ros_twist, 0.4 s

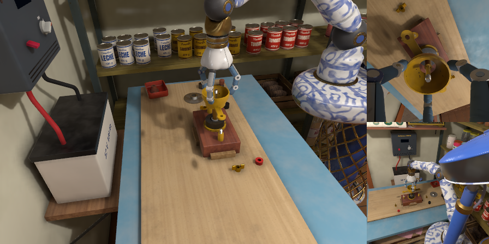R 594 164 195, 0 0 -100, -49 87 0, 79, tips 0 -48 146, 41 24 146, -40 23 146. Base. Camera 771 828 593, -9 -80 -60, -99 14 -5

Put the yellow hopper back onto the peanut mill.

twist: {linear: {x: -0.001, y: -0.001, z: -0.073}, angular: {x: 0.00, y: 0.00, z: 0.00}}
gripper: {position: 0.064}
thumb: {thumb_x: 0.000, thumb_y: 0.000, thumb_z: 0.000}
index: {index_x: 0.002, index_y: -0.003, index_z: 0.000}
middle: {middle_x: 0.000, middle_y: 0.000, middle_z: 0.000}
cmd_vel: {linear: {x: 0.000, y: 0.000}, angular: {z: 0.000}}
